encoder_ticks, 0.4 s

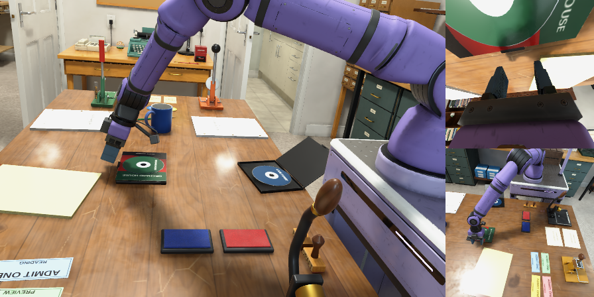R joints 16 70 -26 77 -110 -34 99, 915 -445 52, 35 0 -94, 0 100 0, 50. Camera 769 551 499, -16 -91 -38, -99 13 10
2224,2842,1747,2929,793,1660,3174,50

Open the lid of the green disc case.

2226,2845,1748,2926,796,1662,3172,50
